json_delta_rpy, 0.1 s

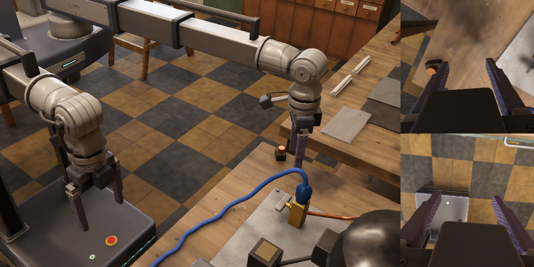R 597 -188 71, 0 0 -100, 0 -100 0, 80. L 826 220 72, 4 3 -100, 59 -81 0, 57. Camera 1063 -456 659, -49 62 -61, 78 62 1

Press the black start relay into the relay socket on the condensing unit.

{"left": {"position": {"x": -13.0, "y": 11.2, "z": 0.1}, "rotation": {"roll": 0.0, "pitch": 0.0, "yaw": 0.3}}}
